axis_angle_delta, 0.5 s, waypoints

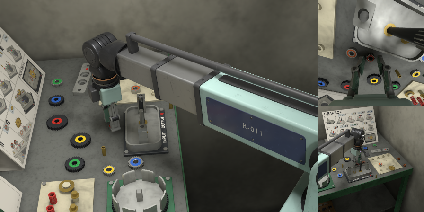R 707 -137 28, 0 0 -100, -86 50 0, 35. Base. Camera -43 654 934, 47 -63 -62, -83 -56 -5

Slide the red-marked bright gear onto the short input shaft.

position: 0.0 -0.1 -1.1; rotation: -0.24 -0.97 0.03 0.5; gripper: 0.0
base: 0.0 0.0 0.0
